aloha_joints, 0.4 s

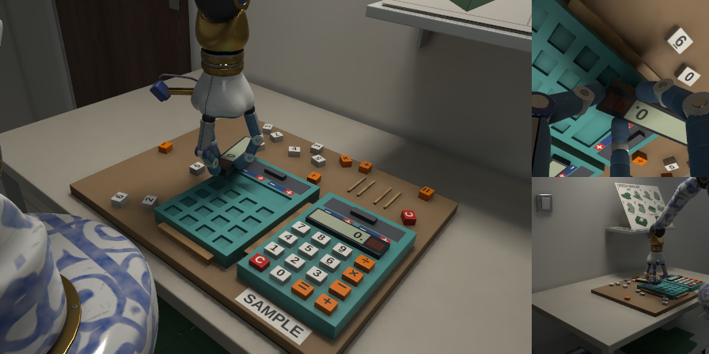R joints -30 29 -19 116 15 37 -11, 454 98 883, 0 -1 -100, 98 22 -1, 33, tips 0 -24 146, 22 12 146, -21 12 146. Torso joints 534. Base. Camera 17 -328 1252, 66 51 -55, 64 -77 5
[-0.523, 0.507, -0.330, 2.032, 0.257, 0.647, -0.194, 0.23, 0.000, -0.024, 0.146, 0.022, 0.012, 0.146, -0.021, 0.012, 0.146, 0.534, 0.000, 0.000, 0.000]

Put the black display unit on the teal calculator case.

[-0.243, 0.496, -0.161, 2.018, 0.117, 0.645, -1.014, 0.13, 0.000, -0.016, 0.143, 0.011, 0.007, 0.141, -0.011, 0.006, 0.141, 0.534, 0.000, 0.000, 0.000]
